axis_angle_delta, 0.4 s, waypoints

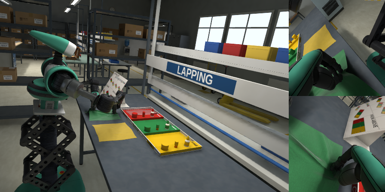R 479 -13 864, 0 1 -100, 14 99 1, 0, tips 14 43 121, 24 47 125, 6 53 123, -10 43 56, -22 42 51. L 298 1 906, -1 1 -100, 15 99 1, 0, tips 16 -38 123, 24 -51 125, 5 -47 125, -10 -43 56, -22 -42 51. Base. Camera -117 -1492 1491, 49 83 -27, 87 -48 11

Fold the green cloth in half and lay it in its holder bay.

right position: -0.2 -0.2 0.1; rotation: -0.78 0.58 0.23 0.4; thumb: 0.3 1.0 -0.2; index: -0.3 -0.8 -0.3; middle: -0.1 -0.4 -0.1; ring: 0.0 0.0 0.0; little: 0.0 0.0 0.0
left position: 0.0 0.0 0.0; thumb: 0.1 -1.4 -0.5; index: -0.2 0.7 -0.3; middle: 0.0 0.8 -0.5; ring: 0.0 0.0 0.0; little: 0.1 0.1 0.0
base: 0.0 0.0 0.0
